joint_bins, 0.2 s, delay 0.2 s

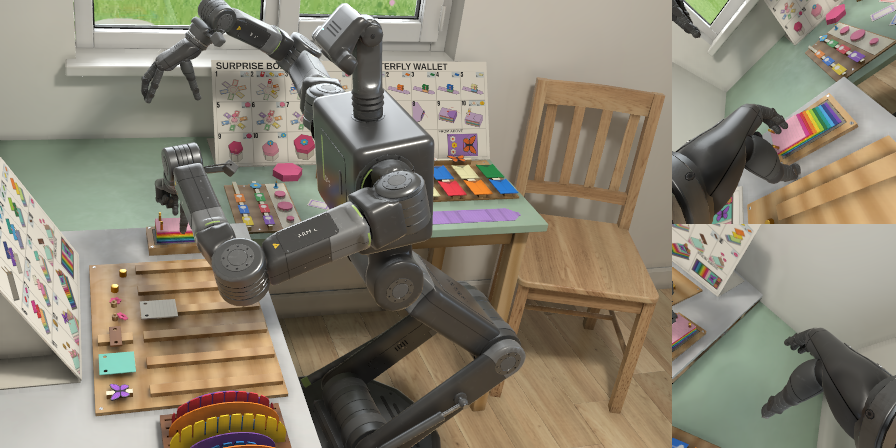R joints 100 99 -59 122 -88 84 -155, 368 -430 255, 0 0 -100, 100 0 0, 96, tips 15 -12 123, 21 106 124, 4 106 125, -13 107 122, -28 104 102. L joints 80 8 -72 97 79 -69 -11, 399 -144 85, 1 -1 -100, 7 100 -1, 60, tips 15 -10 125, 24 -86 125, 7 -85 125, -10 -40 66, -21 -39 59. Torso joints 192. Base. Camera 711 1493 1060, -33 -80 -50, -94 33 10

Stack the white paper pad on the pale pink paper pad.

128 128 128 128 128 128 128 255 128 128 128 128 128 128 128 128 128 128 128 128 128 128 128 121 152 135 134 138 126 108 167 128 128 128 128 128 128 128 128 128 128 128 128 128 128 128 128 128 128 128
